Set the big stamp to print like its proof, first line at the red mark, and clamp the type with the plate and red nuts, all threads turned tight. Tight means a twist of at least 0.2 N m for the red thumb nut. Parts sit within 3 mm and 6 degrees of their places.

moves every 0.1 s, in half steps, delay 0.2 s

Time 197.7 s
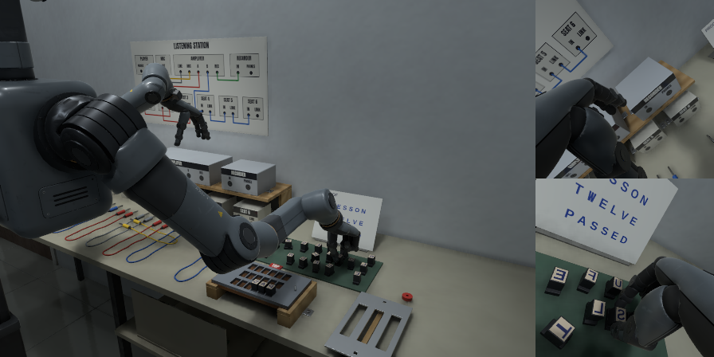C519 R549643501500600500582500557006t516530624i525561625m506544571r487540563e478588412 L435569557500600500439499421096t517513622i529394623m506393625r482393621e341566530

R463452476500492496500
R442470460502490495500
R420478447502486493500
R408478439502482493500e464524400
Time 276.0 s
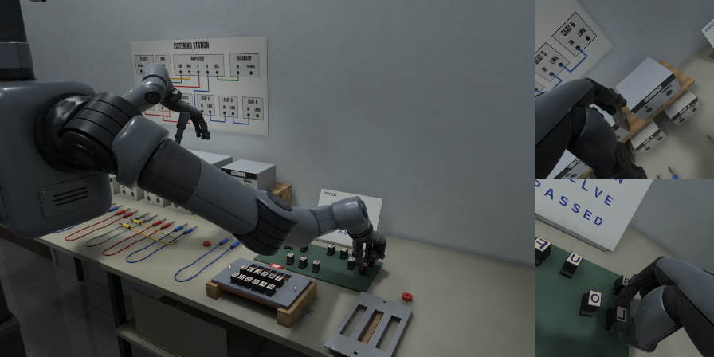C519 R564645489500600500576500566007t517530623i525562624m506544573r487540565e494572403 L435569557500600500439499421096t517513622i529394623m506393625r482393621e342566530

R499466498m500500497r500500497
R494450496t500505499m500500497
R484442493502498499500
R466450483503494497500i500495499m500500498r500501499
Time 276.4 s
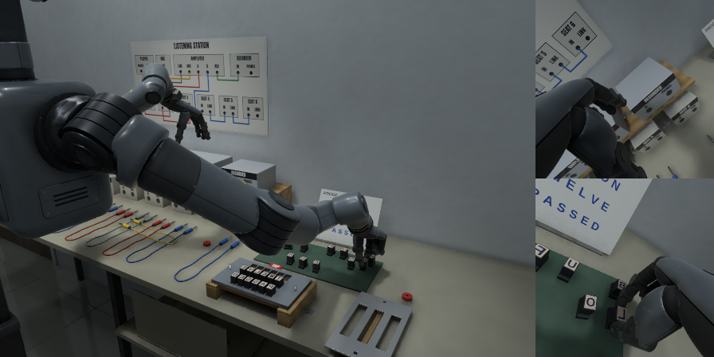C519 R564639489500600500575500566006t517530623i525562625m506544569r487540561e496571400 L435569557500600500439499421096t517513622i529394623m506393625r482393621e342566530

R440466472505490496500
R417472463507486495500
R402472456505486496500
R394478457498492494500e483486417
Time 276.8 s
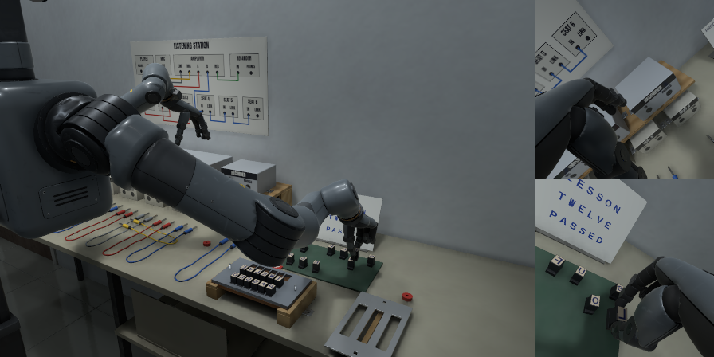C519 R552630484503600504571495571006t516531623i525562625m506544567r487541560e495569384 L435569557499600500439499421096t517513622i529394623m506393625r482393621e342566530

R392486460491500493500e483490440
R393496466483506494500
R394502470476512494500
R399504472474516495500
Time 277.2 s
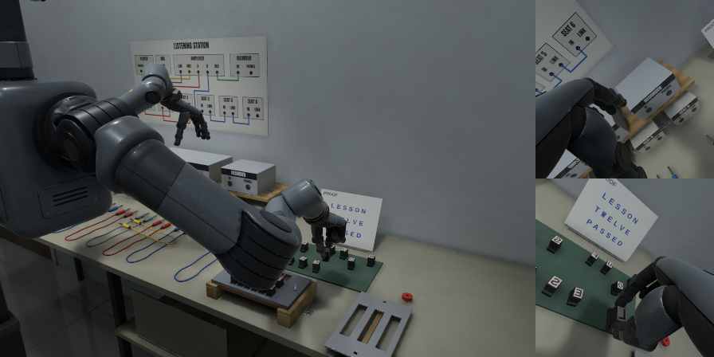C519 R529627475509600498569495572006t516531623i525562625m506544567r487541560e492568370 L435568556500600500439499421096t517513622i529394623m506393625r482393621e342565530

R409504475475516497500
R431504482480512499500
R457504489487506499500
R481502495
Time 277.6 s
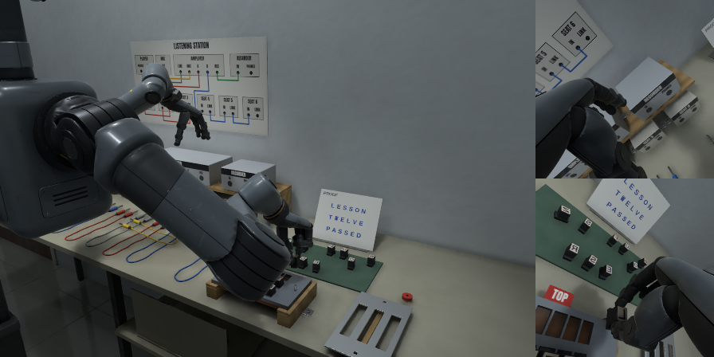C519 R510627469511598481577504564006t516531623i525562625m506544567r487541560e489573372 L435569557500600500439499421096t517513622i529394623m506393625r482393621e341565530

hold
hold
R497518503498506501500t502504499r500500499
R496532506497508499500
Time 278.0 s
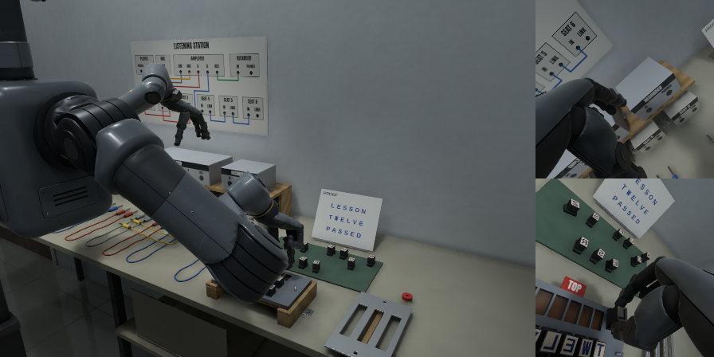C519 R508628468511597478577506563006t516531623i525562625m506544567r487541560e489573373 L435569557500600500439499421096t517513622i529394623m506393625r482393621e341565530

R497530503497506499500
R500522500
R500514500
R500508500
